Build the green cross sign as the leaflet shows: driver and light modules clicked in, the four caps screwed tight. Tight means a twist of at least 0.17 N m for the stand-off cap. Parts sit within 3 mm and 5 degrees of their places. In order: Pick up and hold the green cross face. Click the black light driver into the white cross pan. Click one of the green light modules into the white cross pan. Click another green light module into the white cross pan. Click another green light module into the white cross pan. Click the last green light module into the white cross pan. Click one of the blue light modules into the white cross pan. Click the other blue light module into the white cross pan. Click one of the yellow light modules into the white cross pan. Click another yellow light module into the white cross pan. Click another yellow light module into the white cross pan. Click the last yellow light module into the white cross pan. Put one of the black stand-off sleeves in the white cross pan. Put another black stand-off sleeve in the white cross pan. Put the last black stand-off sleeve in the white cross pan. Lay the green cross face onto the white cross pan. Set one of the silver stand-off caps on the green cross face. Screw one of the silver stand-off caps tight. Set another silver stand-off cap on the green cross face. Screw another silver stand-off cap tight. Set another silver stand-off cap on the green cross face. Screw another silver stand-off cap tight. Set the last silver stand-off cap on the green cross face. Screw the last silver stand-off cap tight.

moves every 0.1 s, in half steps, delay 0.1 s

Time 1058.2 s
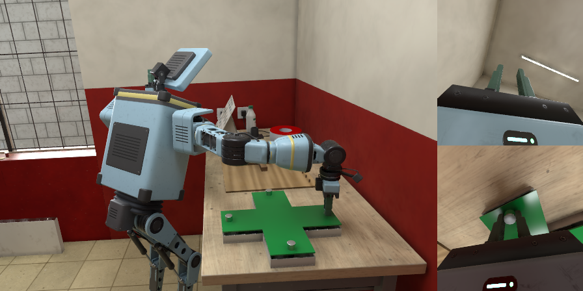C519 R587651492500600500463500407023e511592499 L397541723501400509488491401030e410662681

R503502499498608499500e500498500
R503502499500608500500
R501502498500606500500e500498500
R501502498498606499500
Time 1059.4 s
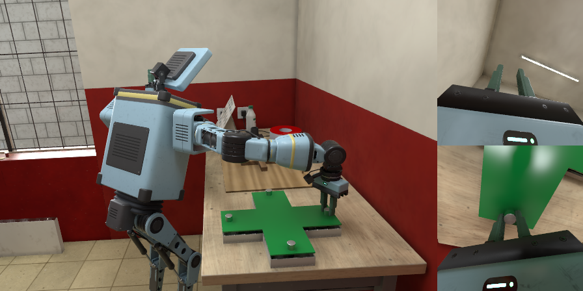C519 R588651492500600500462500593023e511590499 L397541723501400509488491401030e410662681

R500502500500522500500
R500500500500504500500
hold
R500500500500492500510
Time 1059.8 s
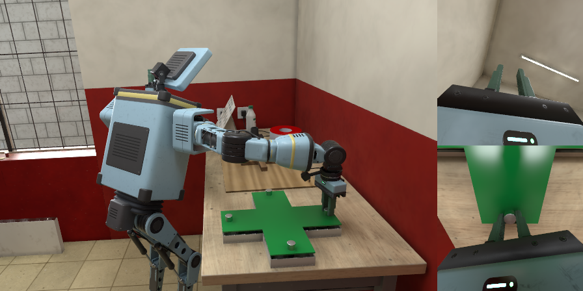C519 R588651492500600500472500596023e511590499 L397541723501400509488491401030e410662680

R500500500500456500509
R500500500500418500500e500504500
R500500500500400500500
R500500500500396500500e500506500
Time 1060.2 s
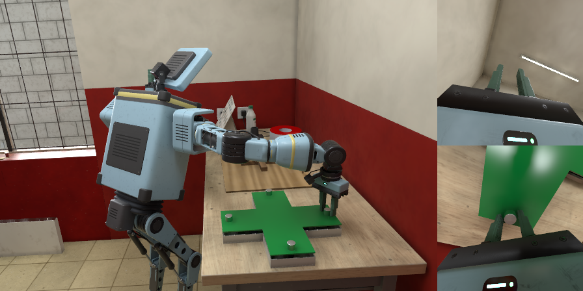C519 R588651492500600500429500570032e511590499 L397541723501400509488491401030e410662681

R500500500500396500500
R500500500500396500500
R500500500500396500500e498504499
R500500500500396500500
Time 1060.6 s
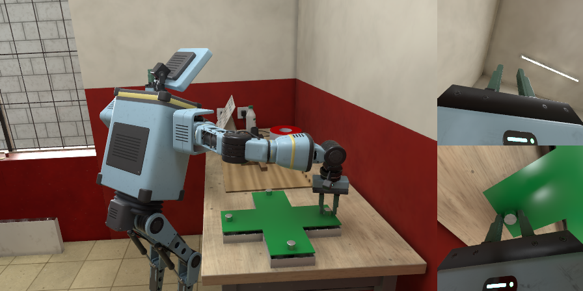C519 R588651492500600500400500500032e511591499 L397541723501400509488491401030e410662681

R500500500500396500500e498506499
R500500500500396500500
R500500500500398500500e503506499
R500500500500396500500
